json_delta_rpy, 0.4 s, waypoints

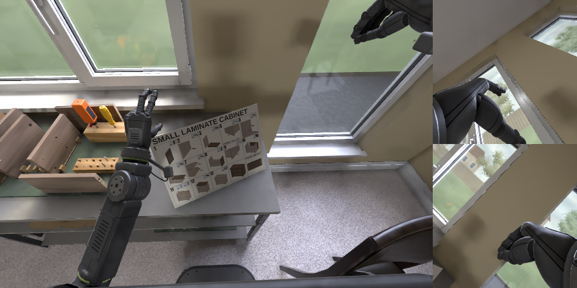R 482 -281 1319, 56 10 -82, 81 14 57, 0, tips 12 37 105, 17 45 105, 3 41 105, -11 42 102, -24 44 92. L 501 143 1135, 96 -17 -21, -21 0 -98, 81, tips 13 11 103, 20 -87 105, 6 -90 105, -8 -33 55, -18 -33 50. Base. Head -2 52. Camera 127 -4 1463, 61 -2 -79, -4 -100 0

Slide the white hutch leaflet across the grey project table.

{"right": {"position": {"x": -0.2, "y": 0.0, "z": 0.3}, "thumb": {"thumb_x": -1.0, "thumb_y": 3.6, "thumb_z": -1.2}, "index": {"index_x": -0.2, "index_y": -2.6, "index_z": -0.9}, "middle": {"middle_x": -0.1, "middle_y": -0.1, "middle_z": -0.5}, "ring": {"ring_x": 0.1, "ring_y": 0.7, "ring_z": -0.2}, "little": {"little_x": 0.4, "little_y": 0.7, "little_z": 0.0}}, "left": {"position": {"x": -44.8, "y": -26.6, "z": -32.2}, "rotation": {"roll": -15.0, "pitch": 5.6, "yaw": -21.9}, "thumb": {"thumb_x": 0.0, "thumb_y": -0.5, "thumb_z": 0.2}, "index": {"index_x": 0.2, "index_y": -2.1, "index_z": -1.1}, "middle": {"middle_x": 0.1, "middle_y": 0.0, "middle_z": -0.1}, "ring": {"ring_x": -0.3, "ring_y": 0.2, "ring_z": 0.6}, "little": {"little_x": 0.2, "little_y": 0.0, "little_z": -0.2}}, "base": {"forward": 0.1, "left": 0.0, "turn_left": 0.0}, "head": {"pan": -0.1, "tilt": 0.0}}
